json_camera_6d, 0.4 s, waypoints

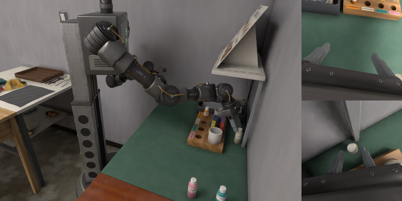R 449 139 1016, 38 92 11, -63 34 -69, 43. L 97 -43 1289, 54 84 2, -54 37 -75, 110. Base. Camera 668, 1 -89 -45
{"right": {"position": [0.449, 0.139, 1.016], "rotation": [0.677, -0.191, -0.711, -0.633, 0.343, -0.694], "gripper": 0.043}, "left": {"position": [0.097, -0.043, 1.289], "rotation": [0.642, -0.394, -0.658, -0.544, 0.372, -0.752], "gripper": 0.110}, "base": [0.000, 0.000, 0.000]}

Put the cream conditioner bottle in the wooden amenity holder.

{"right": {"position": [0.460, 0.177, 1.025], "rotation": [0.694, -0.145, -0.705, -0.633, 0.344, -0.694], "gripper": 0.043}, "left": {"position": [0.097, -0.043, 1.289], "rotation": [0.642, -0.393, -0.658, -0.544, 0.372, -0.752], "gripper": 0.110}, "base": [0.000, 0.000, 0.000]}
